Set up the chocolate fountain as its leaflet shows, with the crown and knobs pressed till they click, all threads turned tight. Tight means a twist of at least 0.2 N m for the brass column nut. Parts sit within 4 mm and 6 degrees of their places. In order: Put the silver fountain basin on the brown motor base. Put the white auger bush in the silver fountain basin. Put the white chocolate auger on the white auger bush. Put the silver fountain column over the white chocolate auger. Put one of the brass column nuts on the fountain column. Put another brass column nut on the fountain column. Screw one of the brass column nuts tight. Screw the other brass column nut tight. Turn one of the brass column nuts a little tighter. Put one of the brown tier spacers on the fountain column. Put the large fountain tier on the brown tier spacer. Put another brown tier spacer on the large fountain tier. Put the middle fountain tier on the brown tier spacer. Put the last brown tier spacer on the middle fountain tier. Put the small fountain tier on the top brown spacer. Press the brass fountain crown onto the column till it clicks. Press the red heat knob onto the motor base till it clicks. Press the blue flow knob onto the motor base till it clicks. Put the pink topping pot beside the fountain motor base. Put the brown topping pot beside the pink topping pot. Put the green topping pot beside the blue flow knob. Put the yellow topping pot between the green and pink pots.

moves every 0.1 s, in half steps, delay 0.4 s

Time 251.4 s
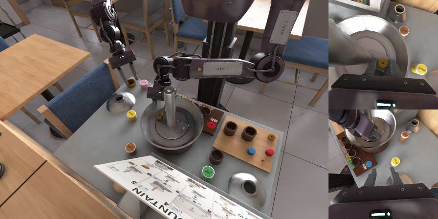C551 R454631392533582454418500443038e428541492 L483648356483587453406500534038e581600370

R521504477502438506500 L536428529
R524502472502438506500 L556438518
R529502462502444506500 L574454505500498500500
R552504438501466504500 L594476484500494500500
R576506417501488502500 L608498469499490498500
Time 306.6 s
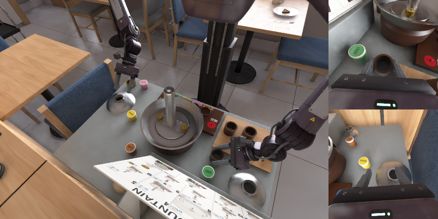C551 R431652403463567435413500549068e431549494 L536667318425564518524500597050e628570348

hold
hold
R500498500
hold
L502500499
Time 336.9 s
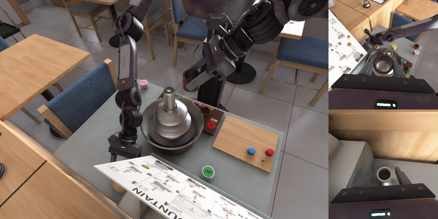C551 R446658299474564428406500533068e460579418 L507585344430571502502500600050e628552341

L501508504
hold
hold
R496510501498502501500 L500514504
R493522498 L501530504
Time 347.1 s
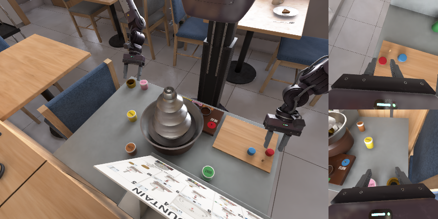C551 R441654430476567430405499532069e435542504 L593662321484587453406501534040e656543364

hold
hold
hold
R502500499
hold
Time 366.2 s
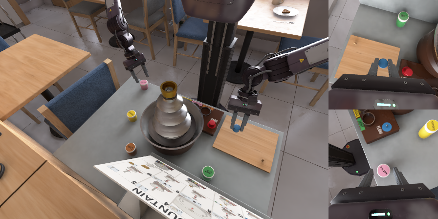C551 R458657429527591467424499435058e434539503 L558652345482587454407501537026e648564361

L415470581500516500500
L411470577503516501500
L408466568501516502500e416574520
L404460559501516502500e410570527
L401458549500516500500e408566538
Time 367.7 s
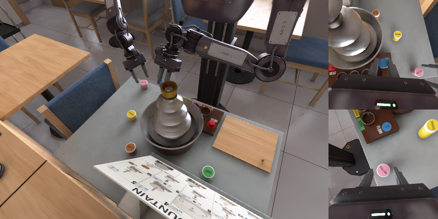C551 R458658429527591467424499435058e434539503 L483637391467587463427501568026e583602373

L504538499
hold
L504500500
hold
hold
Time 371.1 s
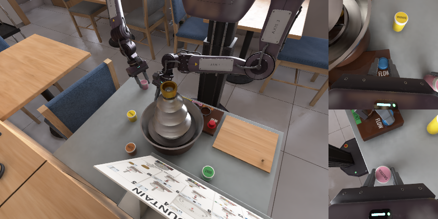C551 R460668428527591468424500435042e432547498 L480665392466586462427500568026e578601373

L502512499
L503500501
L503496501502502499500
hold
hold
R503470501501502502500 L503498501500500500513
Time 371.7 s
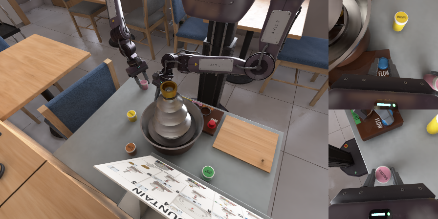C551 R459668427527591468424500435042e432548498 L480665392466586463427501568026e578601373

R502438499501504502500 L503500501
R501406497500506500500
R498386494499508498500
R491376486500510500500e526440542
R487380477500512500500 L503496501
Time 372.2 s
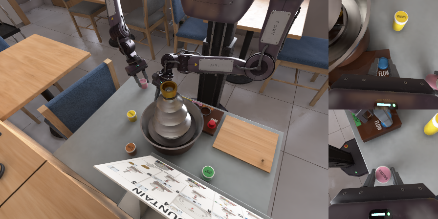C551 R459661427526591468423499436042e433543501 L480665392466587463427501569026e579602374

R478396463499512498500 L510472505
R467420450499512498500 L525448510500500500519
R457460435500512500500 L553440510
R460494425500512500500 L584446507
R488510421500512500500 L610464504
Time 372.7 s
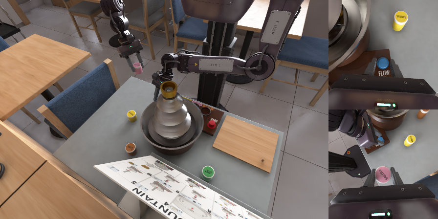C551 R455630422523591465417499444042e439528511 L480663393466587463427501569039e579601373

R525510425501512502500 L623482499500500500500
R568504435501512502500 L629494493500504500500
R601496444501514502500 L626498483500506500500
R618490456498514501500 L614494462502508499500
R622486466498514501500e487550419 L597488441501508497500
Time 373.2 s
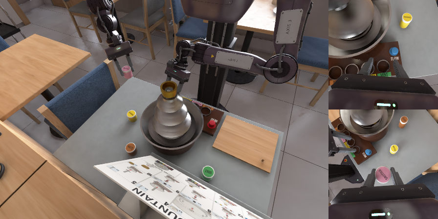C551 R450627403520591463411500454042e431540499 L503651394466587464428500569058e596596361

R616486474500512500500e491548407 L572482424501510497500
R609488477500510500500 L553476412502512499500
R608492480500510500500 L542476406501512497500
R606498482500508500500 L529474404501512497500
R606508480500506500500e534544368 L516470398501510497500
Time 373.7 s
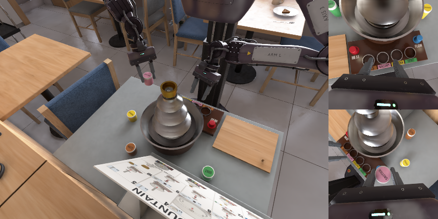C551 R479625390514591461406499465042e427554478 L530648380464587468433500574058e622575349

R610526481e545526362 L509466390501512497500
R606540482e552514374 L503466386501514497500
R587554487e549524420 L499468383501514497500
R564564494 L495472382501514497500
R544576499e530552506 L491482382501514497500
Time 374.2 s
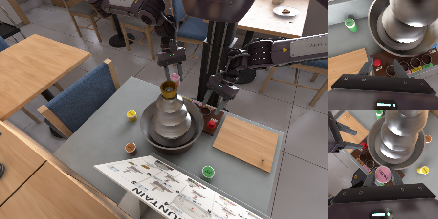C551 R508627383511591460404499471042e434566443 L537640353462589473442500582058e638565353

R528580500 L486498386501514497500
R511574502 L482520394501512497500
R503554501 L482546406499510498500
R499526503 L481574426500510500500
L481586449500508500500
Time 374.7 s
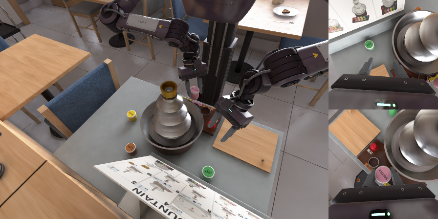C551 R524644380511591460404499471042e443574432 L535635323461590479453499588058e636560349

R499498503 L484578474497506499500
L488556492
L496528501
L500506504500500500500
hold
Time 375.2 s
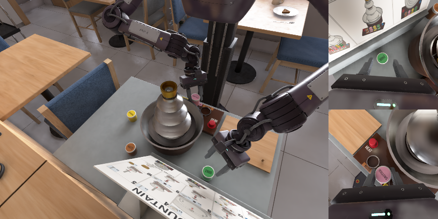C551 R525653380511591460404499471042e444577435 L529652301460590485461499592058e623567345

hold
hold
hold
R500500504 L497498503
L496496506
hold
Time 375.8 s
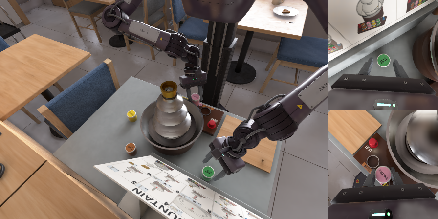C551 R525653380512591460404499471042e444577435 L529658301460590485462499592058e619570345

L499498503
hold
R499498503
R497504503
R497518503
R499530503
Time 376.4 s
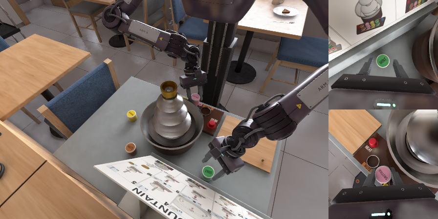C551 R525653380512591460404499471042e444577435 L528658301460590484462499592058e619570345

R499528503
R499526503
R499522503
R499518503
hold
hold
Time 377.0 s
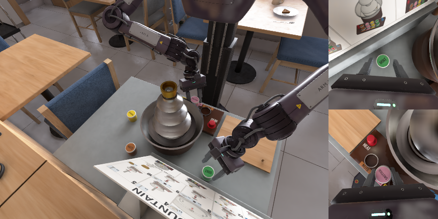C551 R525659380511591460404499471042e444578436 L528658301460590484462499592058e619570345

hold
R501498502500500500513
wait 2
R499498503
hold
R498496507
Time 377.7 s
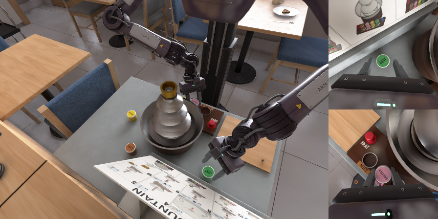C551 R525662380512591460404500471042e445578436 L528658301460590484462499592058e619570345

R492490524
R482482543500500500503
R466470557500498500500
R447462564
R422456550500496500500
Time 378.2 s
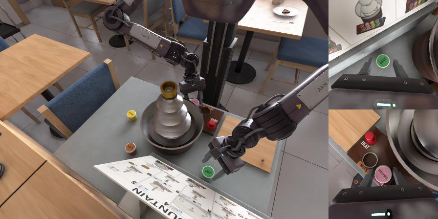C551 R525662381512591460404500471055e444578436 L528658301460590484462499592058e619570345

R402456528500494500500
R390458498500494500500
R390462474500494500500
R399464452500494500500
R409466438500494500500
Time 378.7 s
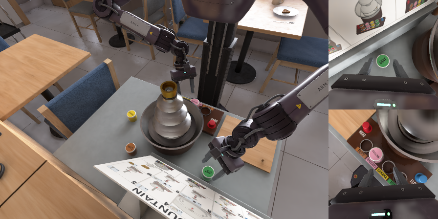C551 R510652395513591460405499469058e430564455 L528658301460590484462499592058e619570345

R418464428500496500500
R425464423500494500500e497474474
R431464417500494500500e497472458
R433462410500494500500
R437464404500494500500
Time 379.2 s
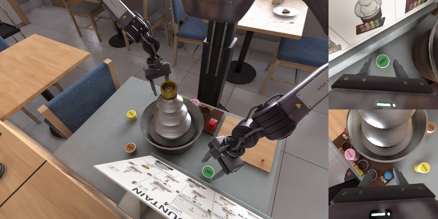C551 R482642384515591461407500464058e425550465 L528658301460590484462499592058e619570345

R440470401498494501500
R444486401498494501500
R447506402500494500500
R459534413500496500500
R470558424498496501500
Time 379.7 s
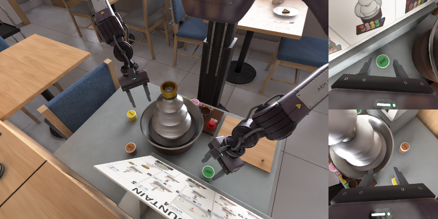C551 R464633362518591462409500459058e425545455 L528658301460590484462499592058e619570345

R480582441499496503500
R492592456
R501586474498498501500
R504566488
R502536499
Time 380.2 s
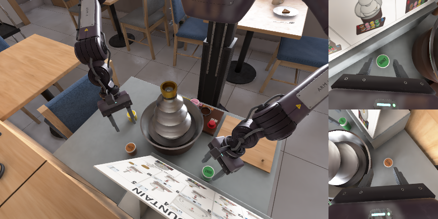C551 R451639337520590463411501454058e432548433 L528658301460590484462499592058e619570345

hold
hold
hold
R502520499501500502500
R505538496
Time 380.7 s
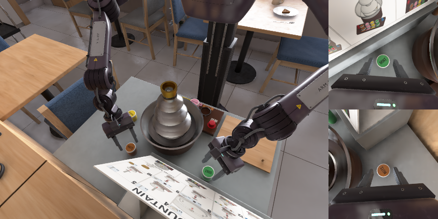C551 R451658329521590463412501452058e442558422 L528658301460590484462499592058e620570345

R509542495501500502500
R505536496499500503480
R504524500
R501508502
hold
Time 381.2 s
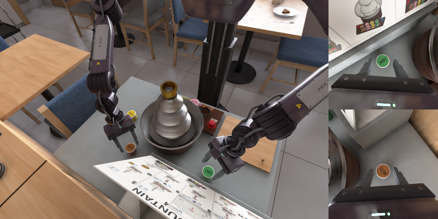C551 R451663328520591463412500452058e446562419 L528658301460590484462499592058e619570345

hold
hold
hold
hold
R501498504500500500495
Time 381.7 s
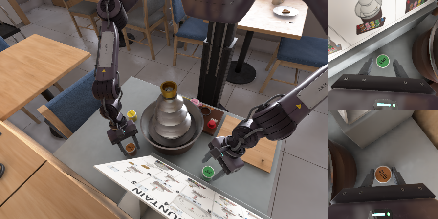C551 R452668328519591463412499452043e448564418 L528658301460590484462499592058e619570345

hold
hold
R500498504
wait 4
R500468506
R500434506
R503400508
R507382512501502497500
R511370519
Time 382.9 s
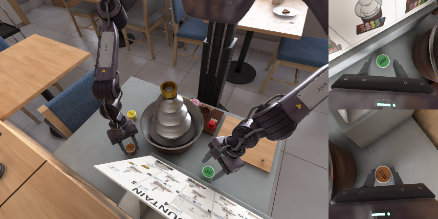C551 R452668328519591463412499452041e448564418 L528658301460590484462499592058e619570345

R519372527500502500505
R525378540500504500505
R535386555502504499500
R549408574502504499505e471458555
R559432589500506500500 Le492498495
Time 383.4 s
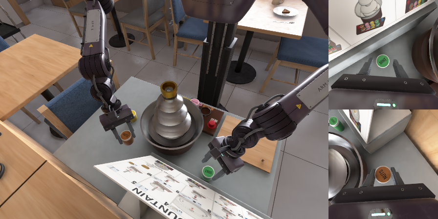C551 R453638331519591462411499453044e434547429 L528658301460590484462499592058e620570345

R567462601500506500500
R573486605501506497500
R579506605501506497500
R587514598502506499500
R600518585502506499500
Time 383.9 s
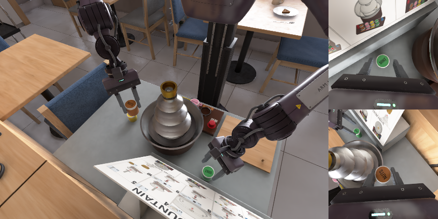C551 R466613349516591461409498458042e426537446 L528657301460590484462499593058e619570344

R607522569500506500500
R615526547500504500500e528522419
R622528525502504499500e547526385
R623532504502506499500e570530367
R622540489500506500500
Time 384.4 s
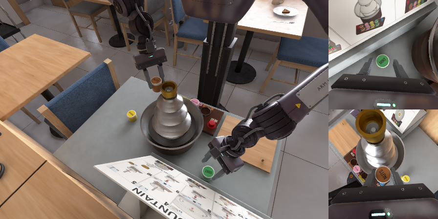C551 R490616374515591461407499464041e426542448 L528658301460590484462499592058e619570344

R612556486500506500500
R598572489
R572590493497504499500
R547600495497504499500
R523590500
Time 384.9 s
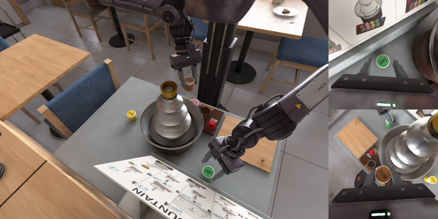C551 R520624376513591461405499468041e440549421 L528658301460590485462499592058e619570344

R507568502
R498536501
hold
R499500503
hold
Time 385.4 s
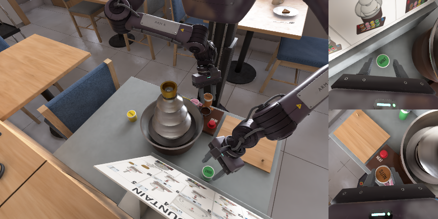C551 R538650373511591460404499471041e457566411 L528658301460590484462499592058e619570344

hold
hold
R498498501500502500500
hold
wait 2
R501514502 L496516501497500499500
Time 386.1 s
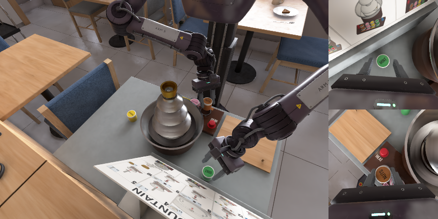C551 R538653373512591460404499471041e457566411 L528658301460590484462499592058e619570344

R498528501 L494536500
R498532501 L492544501
R499528503 L493538498499500498496
R499524503 L494522500
R499520503 L498508501
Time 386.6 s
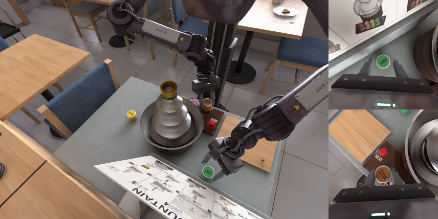C551 R538656372511591460404499472041e458567411 L527662301461590484462500593058e617572344

R499512503
hold
L499498503500500500496
L499498503
L499496503500500500496
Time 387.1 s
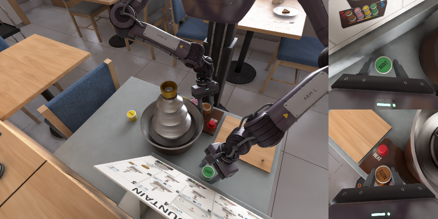C551 R538662372511591460404499472041e459569411 L526668300461591484462501593054e614574345

hold
L501498502500500500496
hold
L501498502500500500496
hold
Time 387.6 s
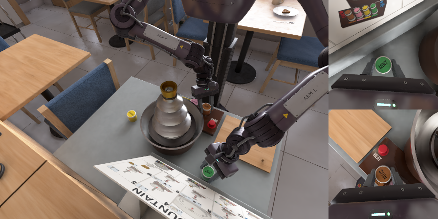C551 R538662372511591460404499472041e459569411 L526668300461591484462500593046e614574345

L499498503498500501496
R500502504500500500514 L499484503498500501505
R500500504 L500456504500500500500
R500498504 L499422503
L500396504500502500500
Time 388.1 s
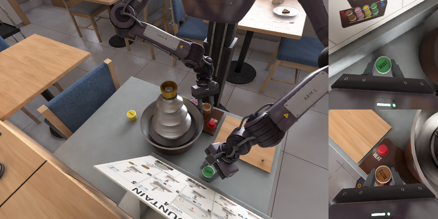C551 R538662372511591460404499472041e459569411 L526668300461591484462500593042e614574345

L501380508500504500500
L500374513500506500500
R498486505 L501374519502506499500
R495466510 L501374525502506499500
R490444514500500500503e483476500 L502378535500508500500
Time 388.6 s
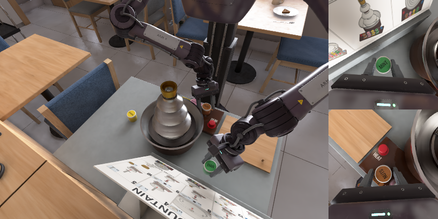C551 R538662373511591460404499472055e459569411 L526646301460590484463501593041e621566343

R485422518 L505384547500508500500
R473408520 L506400562500508500500e515454494
R456400518 L507424576502508499500e516452496
R438404510500502500500 L511460592502508499500e518464504
R420418504500508500500 L512498607502508499500e526488512
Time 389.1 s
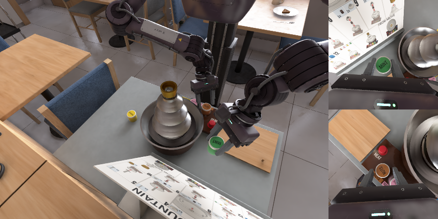C551 R536653375511591460404499472055e456566412 L527616307459590486469501595041e625557341

R405436497500514500500 L512528613500508500500e523504515
R391452489500518500500 L512550613500508500500
R380470482501522502500 L506562609500506500500
R377484479501524502500 L502568608502506499500
R376500482500526500500 L495566608502506499500
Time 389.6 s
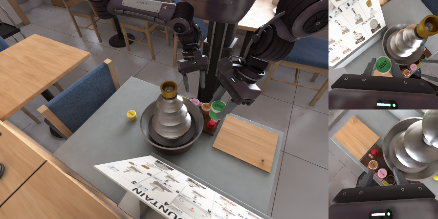C551 R518627377509591459403500477058e439550422 L531606333459591489476501597041e632548343

R377512484498528501500 L484564608500504500500
R381530489498528501500 L474558603
R387548493500528500500 L463552597500502500500
R397564499500526500500 L449544587
R410578505498524501500e497518537 L437536577
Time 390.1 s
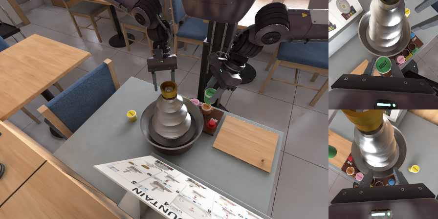C551 R487624373501591458400500498058e428545442 L532622360459591492481500598041e632555344

R421586510498522501500e500518523 L424530566
R429586511500520500500 L415526559
R444578510500516500500 L412534556
R460564506498510501500 L417550552
R477540502498506501500 L438560540e446520520
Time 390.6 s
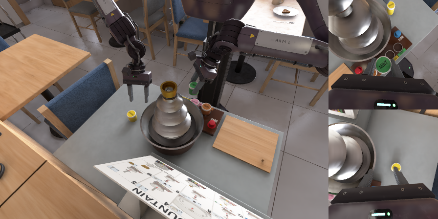C551 R457643373489591459403500524058e425549459 L516636385459591492482501598041e604576344

L468560523
R504500499 L489544506
L500520500
hold
hold
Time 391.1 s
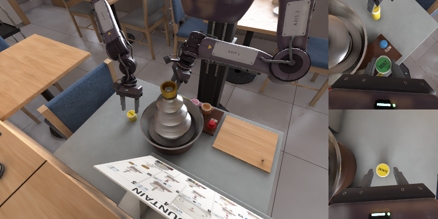C551 R446658375486591460406500533058e426554460 L497648397459591492482501598041e584584350

hold
hold
L504498500
R506496500 L506498500
L506498498
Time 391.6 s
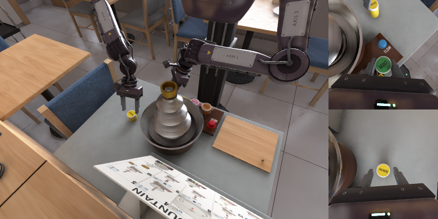C551 R447658374486591460406500533058e426554460 L497653398459591492482501598041e583584350

R504498499 L504498499
hold
hold
R499518498 L503514503
R499536496 L503530503
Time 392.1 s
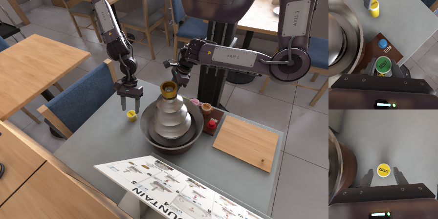C551 R447658374486590460406500533058e426554460 L497653397459591492482501598041e584584350

R500542496 L503532501
R500536494500502500496 L503526501
R500522496 L503524503
R502508499 L503522501
L503512501
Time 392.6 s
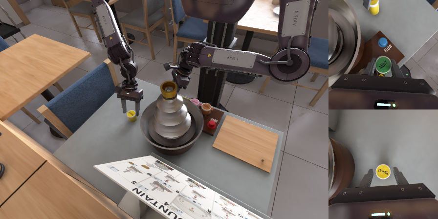C551 R446664373486591460406500533058e427557457 L497658397459591492482501598041e584584350

R503498501501500502496
hold
R502498499500500500496
hold
R501498502498500501496
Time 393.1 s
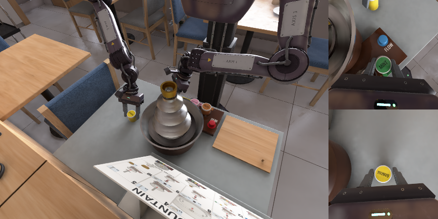C551 R446668372486591460406500534050e428559455 L497662398459591492482501598041e584584350

hold
R503498501500500500496
hold
R502498499500500500496
R502494499500500500505 L502502499500500500513
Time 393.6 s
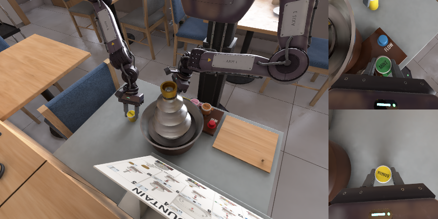C551 R446668372485590460406499534044e428559456 L497662398459591492482501598041e584584350

R503472501 L503500501
R503442501 L503498501
R504410500
R507390502500498500500
R511378500500490500500e489448521
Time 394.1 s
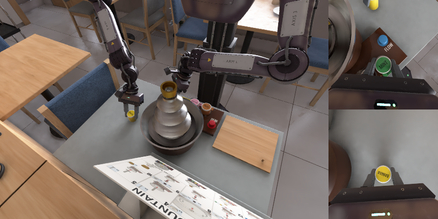C551 R446667372485591460406500534042e428559456 L497662398459591492482501598041e584584350

R516376498500482500500e492448518 L506496500
R523378500501474502500e494450517 L527490503
R534382500503466501500 L551480507
R551400500502464499500 L575468502
R566428501500466500500 L591460492
